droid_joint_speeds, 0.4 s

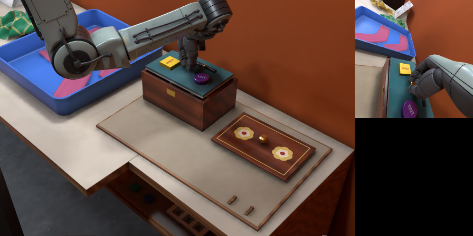R joints 8 6 96 38 -95 -77, 509 69 154, 0 3 -100, 27 96 3, 7, tips 19 43 148, 31 68 150, 9 70 149, -14 51 68. Torso joints 834. Camera -92 -892 891, 39 67 -64, 86 -51 0

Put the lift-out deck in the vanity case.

[0.00, -0.01, -0.08, 0.00, 0.07, -0.05, 1.00, 0.000, 0.000, 0.000, 0.000, 0.000, 0.000, 0.000, 0.000, 0.000, 0.000, 0.000, 0.000, 0.000]
